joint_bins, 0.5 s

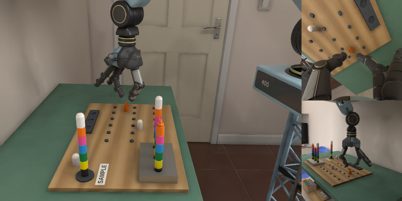R joints 12 33 -19 117 19 32 5, 574 -276 82, 1 -1 -100, 64 -77 2, 27, tips 0 -26 176, 30 124 157, 0 24 178, -30 119 162. Torso joints 506. Camera 679 599 425, -20 -90 -39, -98 21 3

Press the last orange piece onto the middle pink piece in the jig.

131 132 132 129 131 120 125 47 128 128 128 128 128 128 128 128 128 128 130 127 128
